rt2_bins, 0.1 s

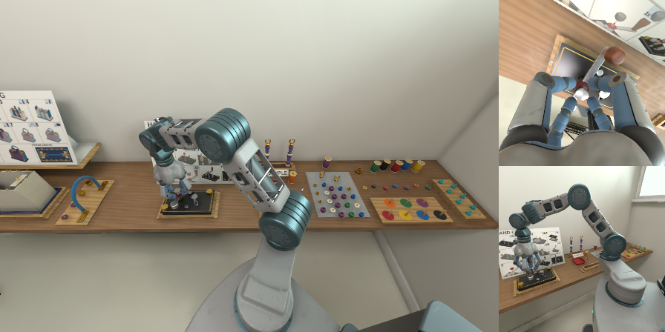R 561 -22 108, 0 0 -100, -89 -47 0, 37, tips 0 -28 157, 28 0 157, 0 28 158, -28 0 157. Base. Head -43 45. Camera -1 107 744, 52 -48 -71, -68 -73 0

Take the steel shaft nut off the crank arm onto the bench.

0 128 128 128 128 128 128 208 128 133 128 124 128 128 128 124 128 132 128 128 128 128 128 128 128
